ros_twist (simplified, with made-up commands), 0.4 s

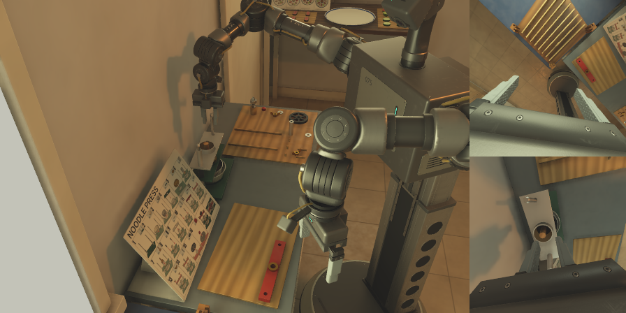R 521 -454 276, 1 0 -100, -88 48 0, 32. L 517 391 472, 0 0 -100, 0 -100 0, 110. Base. Camera 830 888 1168, -22 -76 -61, -95 31 -4

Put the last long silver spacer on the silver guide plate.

right_twist: {linear: {x: -0.185, y: -0.107, z: -0.093}, angular: {x: 0.00, y: 0.00, z: 0.00}}
right_gripper: {position: 0.032}
left_twist: {linear: {x: 0.000, y: 0.000, z: 0.000}, angular: {x: 0.00, y: 0.00, z: 0.00}}
left_gripper: {position: 0.110}
cmd_vel: {linear: {x: 0.000, y: 0.000}, angular: {z: 0.000}}
